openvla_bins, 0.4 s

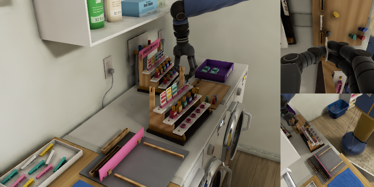R 244 -95 1422, 17 91 39, 84 8 -54, 0, tips 0 -13 177, 15 9 178, -15 10 178. Camera 720, -4 -89 -46

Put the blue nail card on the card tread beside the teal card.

148 88 66 132 129 136 0 128 128 128 128 128 128 128 128 128
